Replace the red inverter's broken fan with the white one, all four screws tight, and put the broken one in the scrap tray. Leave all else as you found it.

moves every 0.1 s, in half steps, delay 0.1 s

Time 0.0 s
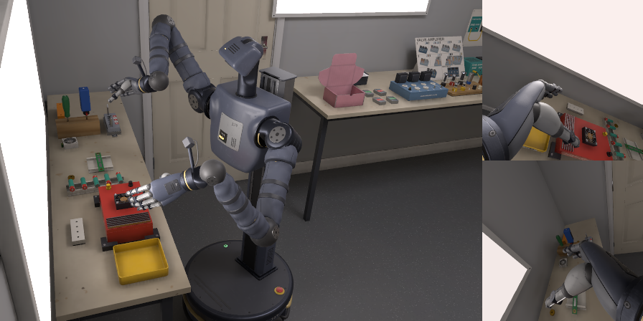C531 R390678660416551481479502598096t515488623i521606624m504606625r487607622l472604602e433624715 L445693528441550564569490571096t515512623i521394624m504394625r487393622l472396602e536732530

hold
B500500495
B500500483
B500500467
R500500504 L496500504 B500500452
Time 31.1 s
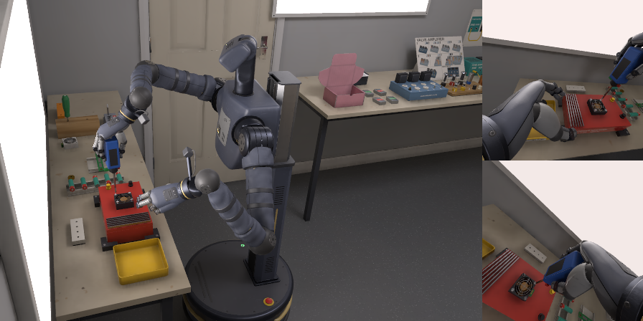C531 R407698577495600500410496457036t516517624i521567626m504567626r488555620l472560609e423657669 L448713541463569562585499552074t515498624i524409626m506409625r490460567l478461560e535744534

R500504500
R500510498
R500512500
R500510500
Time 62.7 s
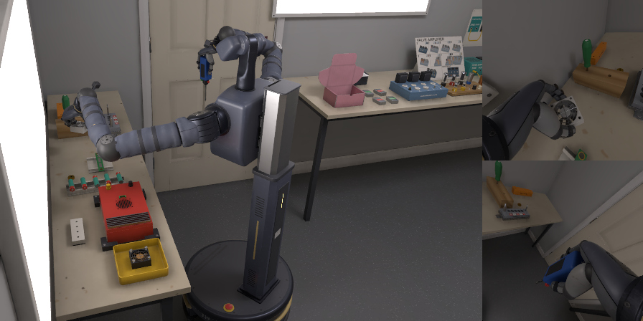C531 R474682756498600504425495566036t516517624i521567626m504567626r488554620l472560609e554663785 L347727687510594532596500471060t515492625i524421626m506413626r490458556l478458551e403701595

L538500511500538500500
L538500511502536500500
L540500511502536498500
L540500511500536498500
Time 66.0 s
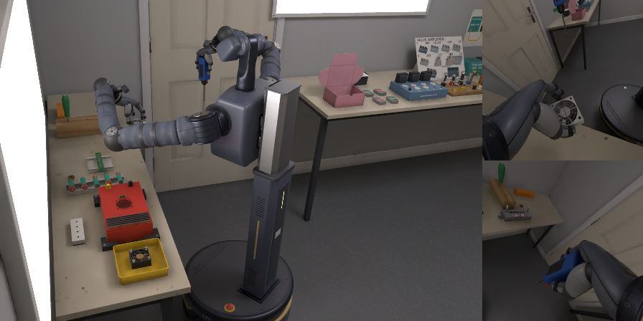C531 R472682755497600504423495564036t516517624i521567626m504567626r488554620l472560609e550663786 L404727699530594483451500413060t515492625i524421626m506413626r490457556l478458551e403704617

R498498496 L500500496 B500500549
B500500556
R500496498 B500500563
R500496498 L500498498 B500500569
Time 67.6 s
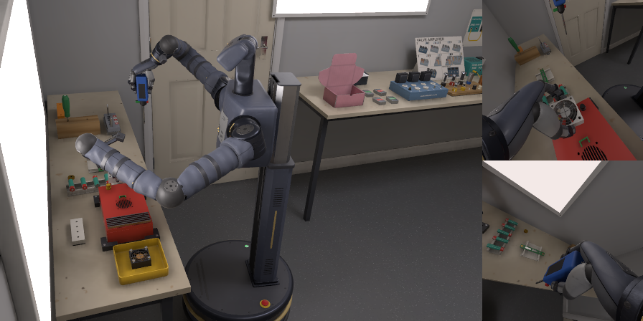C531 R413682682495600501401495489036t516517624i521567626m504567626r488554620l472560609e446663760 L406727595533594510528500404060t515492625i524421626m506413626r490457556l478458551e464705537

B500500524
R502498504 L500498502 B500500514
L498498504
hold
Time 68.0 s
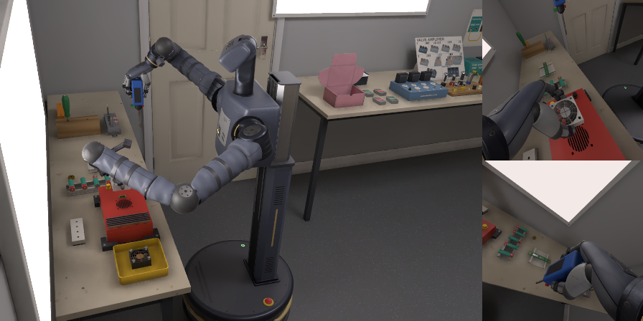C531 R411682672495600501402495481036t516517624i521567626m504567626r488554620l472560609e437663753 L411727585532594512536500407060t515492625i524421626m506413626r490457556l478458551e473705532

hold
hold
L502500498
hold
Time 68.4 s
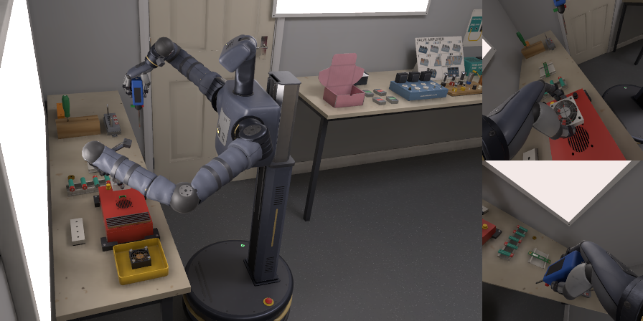C531 R411682673495600501402495481036t516517624i521567626m504567626r488554620l472560609e437663753 L411727586532594512535500407060t515492625i524421626m506413626r490457556l478458551e473704532

hold
L498520506502502496500
L496538510504506492500t501486499m500511499
L496528508
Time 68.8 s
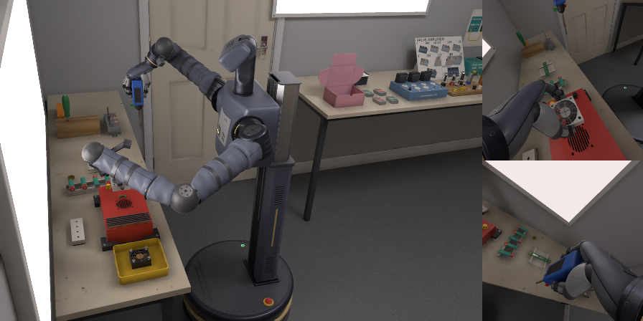C531 R411682673495600501402495481036t516517624i521567626m504567626r488554620l472560609e437663753 L411728586533594512535500406060t515492625i524421626m506413626r490457556l478458551e472705533

hold
hold
hold
L509502480
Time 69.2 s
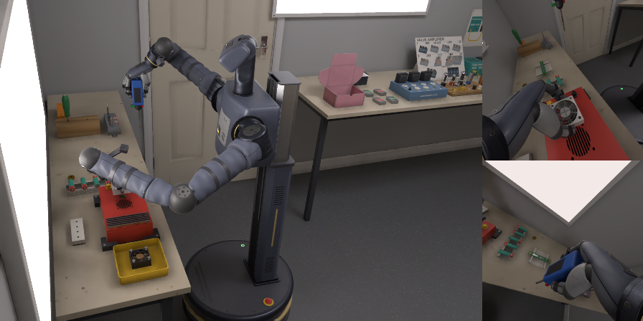C531 R411682673495600501402495481036t516517624i521567626m504567626r488554620l472560609e437663753 L410732587536593513533500406060t515492625i524421626m506413626r490457556l478458551e471707535

L517504460
L523506449502500502500
L523508451
L515516468
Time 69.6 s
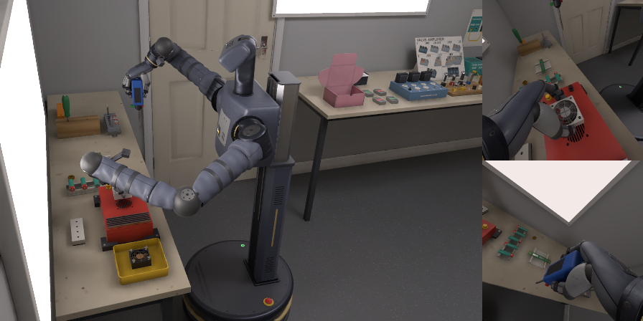C531 R411682673495600501402495481036t516517624i521567626m504567626r488554620l472560609e437663753 L413733580535593513533501406060t515492625i524421626m506413626r490457556l478458551e475708531

L506520486
L502514496
hold
hold
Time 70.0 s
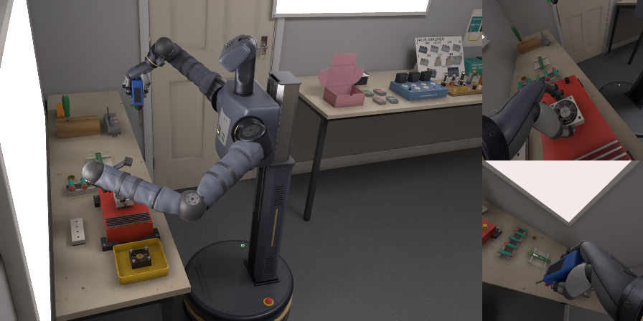C531 R411682673495600501402495481036t516517624i521567626m504567626r488554620l472560609e437663753 L415736575535593514533501406060t515492625i524421626m506413626r490457556l478458551e478709529

hold
L500504500
L498510502498500502500
L500512502
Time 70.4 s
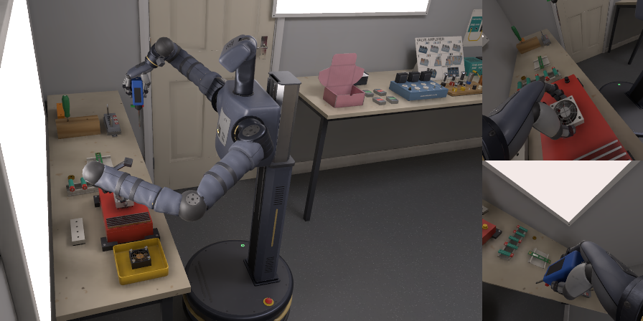C531 R411682673495600501402495481036t516517624i521567626m504567626r488554620l472560609e437663753 L415737575535593513533501406060t515492625i524421626m506413626r490457556l478458551e478709529

L500510502
hold
Lt499486499
hold
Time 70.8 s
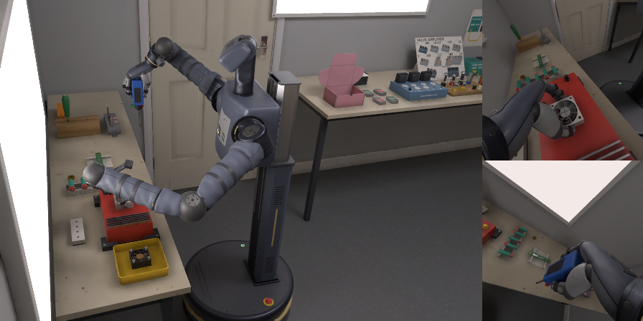C531 R411682673495600501402495481036t516517624i521567626m504567626r488554620l472560609e437663753 L415739576534593513533501406060t515492625i524421626m506413626r490457556l478458551e479710529

hold
Rt502541486m501484494r500497499 L502500500t500493500i500502500m500506500
Lt501500500i500499500m500501500
Lt501502500i500498500m500499500
Rr501499500 Lt500503500i500497500m500497500
Lt500503500i500496500m500496500
Lt500507500i500487500m500492500r500501502l500501501
Lt500505500i500486500m500495500r500503503l501502505
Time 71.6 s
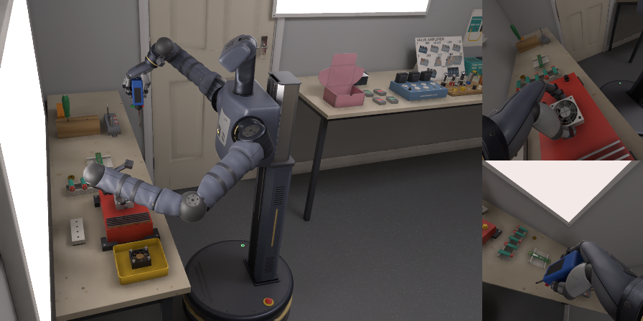C531 R411682673495600501402495481036t516517624i521567626m504567626r488554620l472560609e437663753 L415739576534593513533501406066t515495625i524418626m506410626r490457556l478458551e479710529

Li500490499m500498499r500502506l500501503
Li500497499r500501504l501502505
Li500501500l500501504
L498484498r500500502
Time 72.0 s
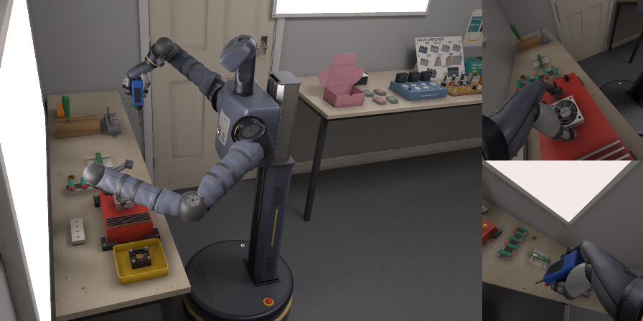C531 R411682673495600501402495481036t516517624i521567626m504567626r488554620l472560609e437663753 L415739576534593513533501406079t515500625i524405625m506406625r490460561l478460555e479710529

L492458496r500500502
L490444496r500500502l500500502e484468500
L492446496r500500502
L494462496r500500502l501500501
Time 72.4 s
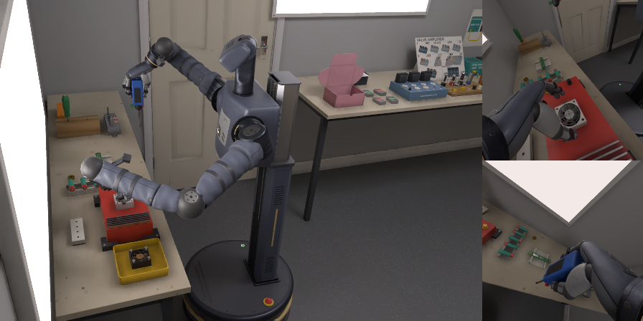C531 R411682673495600501402495481036t516517624i521567626m504567626r488554620l472560609e437663753 L414732575534593513533501406079t515500625i524406626m506406625r490460563l478461558e477706529

L498484500r500500502
hold
hold
hold
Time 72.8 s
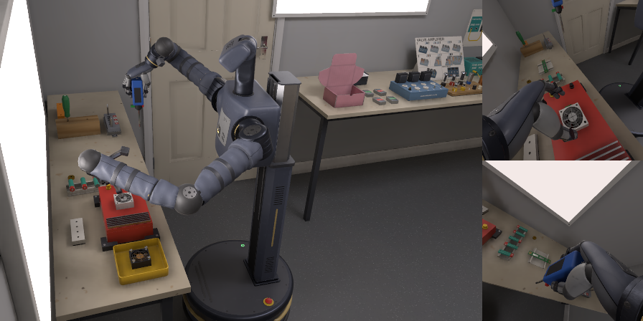C531 R411682673495600501402495481036t516517624i521567626m504567626r488554620l472560609e437663753 L413727575534593513533501406079t515500625i524406626m506406625r490460566l479461560e475704530

Lt500501500i499498500m500506499
Lt500505500i496494500m499526491
Lt500509499i493490499m499541474
Lt500510498i493491498m500541460
Lm500525460
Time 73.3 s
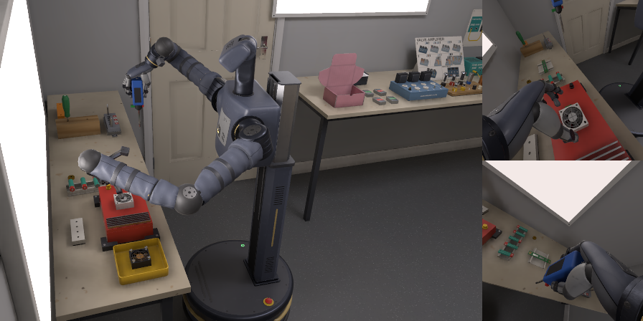C531 R411682673495600501402495481036t516517624i521567626m504567626r488554620l472560609e437663753 L413727575534593513533501406073t515507624i519398625m506440609r490460566l479461560e475704530

Lt500504499m500510479
Li499497499m501503489
Lm500501495
hold
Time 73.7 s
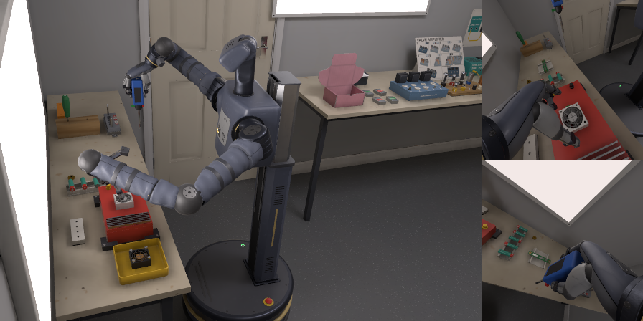C531 R411682673495600501402495481036t516517624i521567626m504567626r488554620l472560609e437663753 L413727575534593513533501406070t515512623i516397625m506456577r490460566l479461560e475704530

Lm500500498
Lt500498501i500501500
L508498490500492500500t500485502i500509502
L515498476498482502500t500483500i499511502
L525498463496474506500i499515497
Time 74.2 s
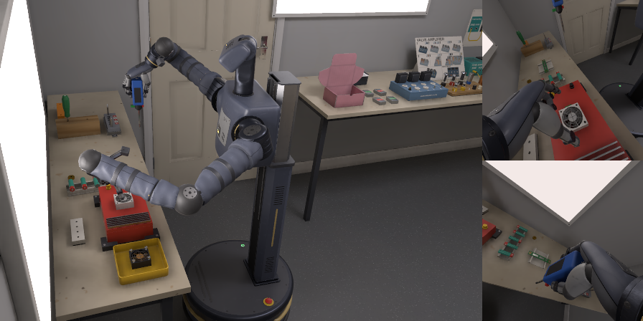C531 R411682673495600501402495481036t516517624i521567626m504567626r488554620l472560609e437663753 L413727574534593513535501406067t515509624i516398625m506457574r490460566l479461560e476704529

L531498457496468506500t500492494i500512494
L533496453494466506500t500491488i500511488
L533496453494464506500t500490484i501511485
L533498455496464506500t501490487i501510488
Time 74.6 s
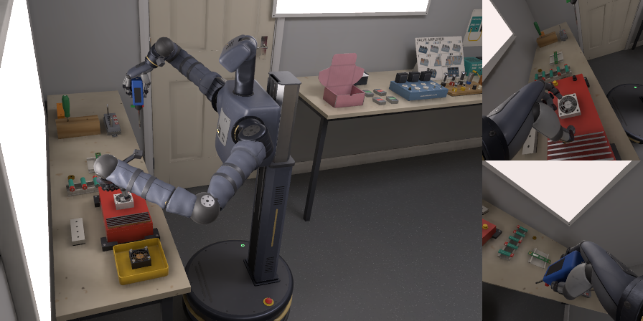C531 R411682673495600501402495481036t516517624i521567626m504567626r488554620l472560609e437663753 L419727565526595517556499417040t515491619i515416619m506457574r490460566l479461560e491705520

L533498453494464506500t501488493i501510494
L533498453494466506500t501490498i501509499
L531498455494466506500t501491500i501506500e575478478
L531498455494464504500t500500499i500501499m500500499r500500499l500500499e574474482
